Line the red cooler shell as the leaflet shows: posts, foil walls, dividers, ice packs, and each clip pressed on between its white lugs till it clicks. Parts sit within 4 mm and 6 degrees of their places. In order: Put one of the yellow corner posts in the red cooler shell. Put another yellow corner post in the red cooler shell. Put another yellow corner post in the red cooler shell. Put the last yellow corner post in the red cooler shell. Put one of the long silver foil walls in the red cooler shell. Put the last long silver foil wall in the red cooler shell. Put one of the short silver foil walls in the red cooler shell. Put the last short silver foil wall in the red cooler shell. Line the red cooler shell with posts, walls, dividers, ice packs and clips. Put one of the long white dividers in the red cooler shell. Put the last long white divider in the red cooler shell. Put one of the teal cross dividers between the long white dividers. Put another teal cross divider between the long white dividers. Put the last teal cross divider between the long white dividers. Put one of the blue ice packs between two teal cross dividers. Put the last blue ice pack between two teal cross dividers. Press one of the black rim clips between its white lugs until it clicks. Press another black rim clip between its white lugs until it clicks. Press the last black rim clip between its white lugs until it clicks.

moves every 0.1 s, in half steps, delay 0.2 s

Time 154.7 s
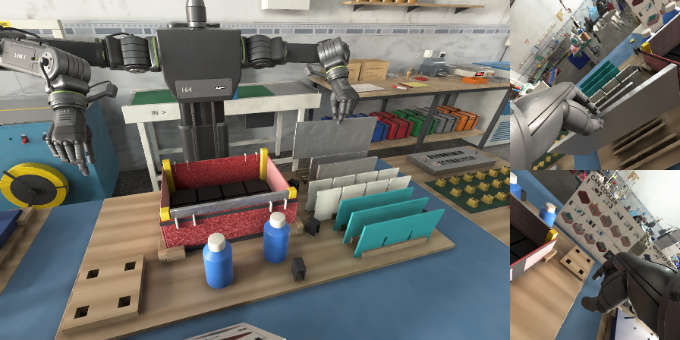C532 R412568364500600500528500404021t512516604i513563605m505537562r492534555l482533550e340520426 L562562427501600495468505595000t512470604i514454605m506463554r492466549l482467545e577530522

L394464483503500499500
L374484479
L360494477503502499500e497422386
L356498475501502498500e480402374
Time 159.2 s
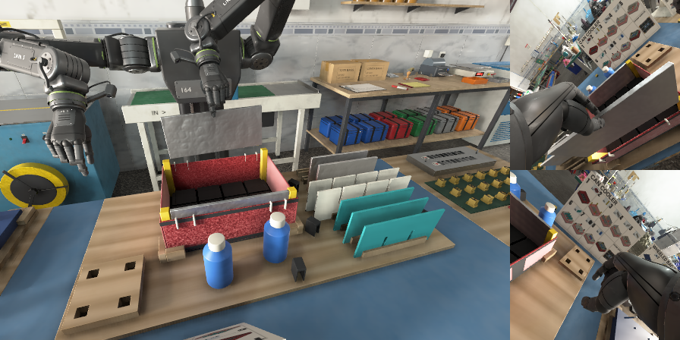C532 R411568364500600500528500404021t512516604i513563605m505537562r492534555l482533550e340520426 L473553409506600498466504594000t513469604i514454605m506462552r491464547l483468545e523470455

L496510500
L499508502
L505512504498500504500
L508518506498500506500
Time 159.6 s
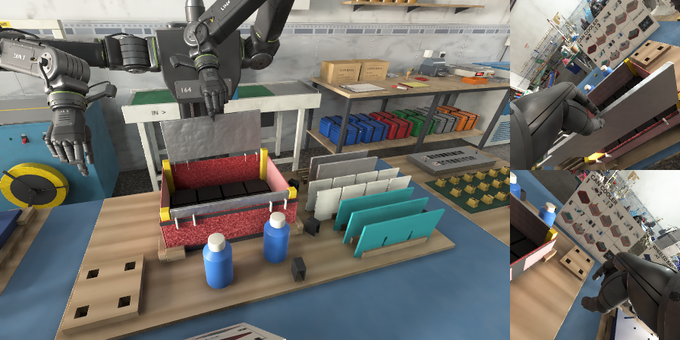C532 R411568364500600500528500404021t512516604i513563605m505537562r492534555l482533550e340520426 L472556409506600498466504594000t513469604i514454605m506462552r491464547l483468545e522471453

L510530507499500508500e507510490
L510542507
L508560508500500504500
L502574510501500503500e494548452
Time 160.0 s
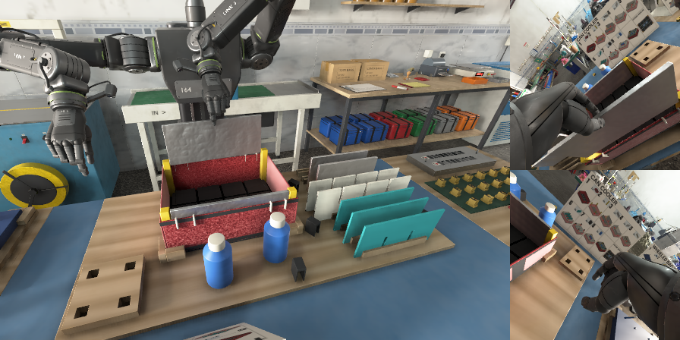C532 R411568364500600500528500404021t512516604i513563605m505537562r492534555l482533550e340520426 L473560409503600497466504594000t513469604i514454605m506462552r491464547l483468545e522472452

L500582511e498566443
L500580511
L501570507
L501558507
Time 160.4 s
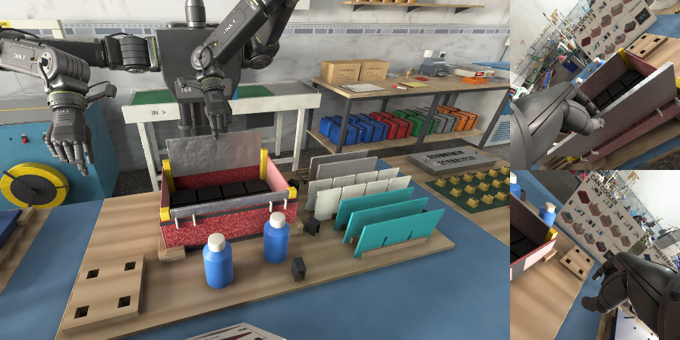C532 R411568364500600500528500404021t512516604i513563605m505537562r492534555l482533550e340520426 L473572410502600498466503594000t513469604i514454605m506462552r491464547l483468545e522478445

L500546504
L500538504
L500530504498500499500
L501524507496500498500
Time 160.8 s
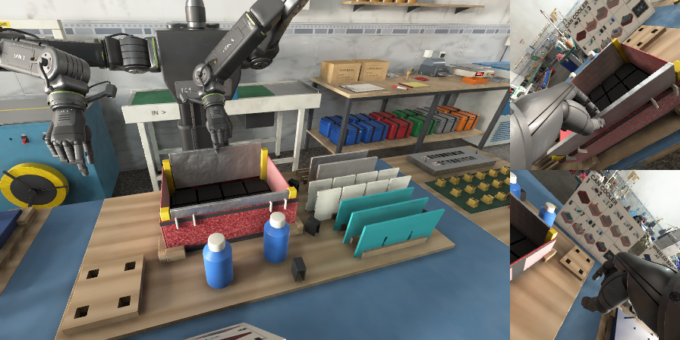C532 R411568364500600500528500404021t512516604i513563605m505537562r492534555l482533550e340520426 L473581411502600498466503594000t513469604i514454605m506462552r491464547l483468545e520486439

L502516505
L502512505
hold
hold
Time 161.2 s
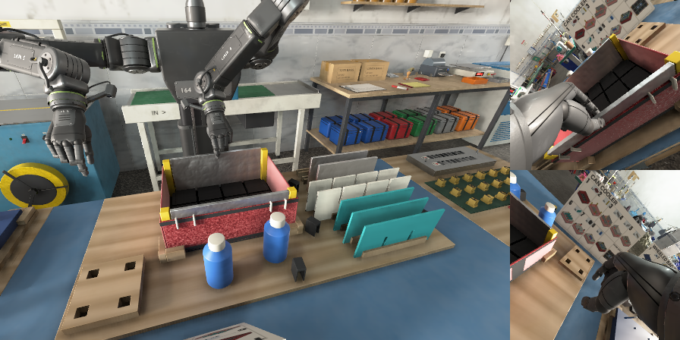C532 R411568364500600500528500404021t512516604i513563605m505537562r492534555l482533550e340520426 L473585411502600496466504594000t513469604i514454605m506462552r491464547l483468545e518490436

L501500503
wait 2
Lt501493498i501506498
L500500504t500501500i500501500
Li500499500
L499500506t500502500i500499500
Lt500502500i500498499
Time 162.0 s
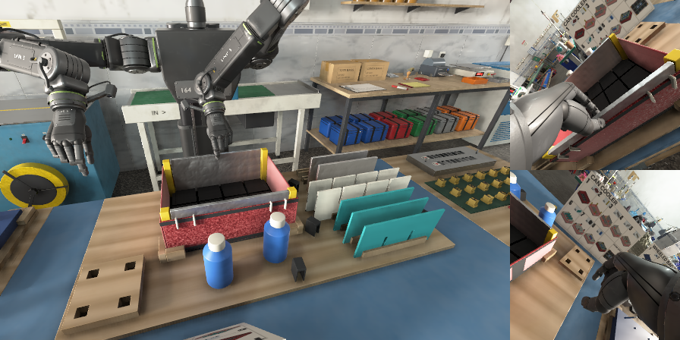C532 R411568364500600500528500404021t512516604i513563605m505537562r492534555l482533550e340520426 L473586411502600496466505594000t513470604i513453606m506462552r491464547l483468545e518491436

L499496506t500503500i499498499
L501490507t500508500i499491499m500501504r500500501l500500501
L502478505t500506500i499490499m500501503r500503503l500500503
L505460504i499492500m500501506r500502505l500500502e510468522
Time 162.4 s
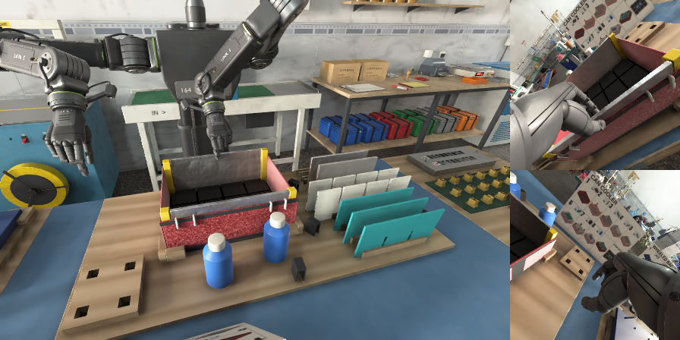C532 R411568364500600500528500404021t512516604i513563605m505537562r492534555l482533550e340520426 L473586412502600496466505594004t513473604i513449605m506462552r491464547l483468545e518491436

L510444502t500502500i500498500r500501503e519456532
L527442503i500501501m500500505r500500502l500500501
L550450504m500500504r500500502l500500501
L585470506m500500502
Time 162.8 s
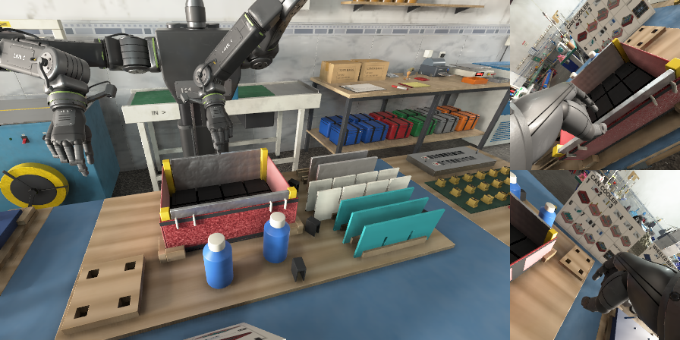C532 R411568364500600500528500404021t512516604i513563605m505537562r492534555l482533550e340520426 L474580412502600496466505594013t513478604i512441605m506464559r491466552l482468547e519486439

R503498503 L611484506499500502500m499500502r500500502l501500501e604488557
L629494508r500500502l501500501e621500569
L638498509e646528582
L641500510500502500500l500500501e664562599
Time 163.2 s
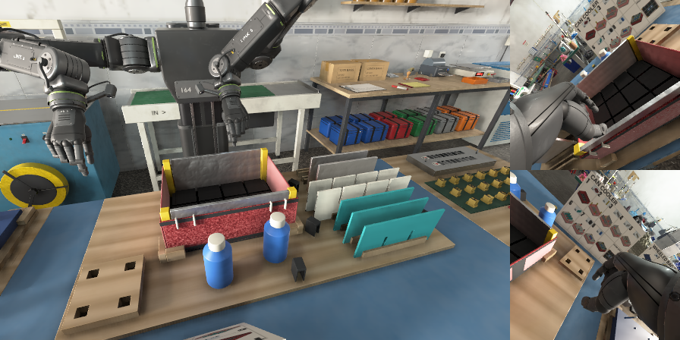C532 R411568364500600500528500404021t512516604i513563605m505537562r492534555l482533550e340520426 L487574412502600496466505594013t512479604i512442605m505464562r492466554l482468549e532482447

L643502511r500500501e669590618
L644502509e657608637
L644502509e635620651
L644502509l500499500e607628657
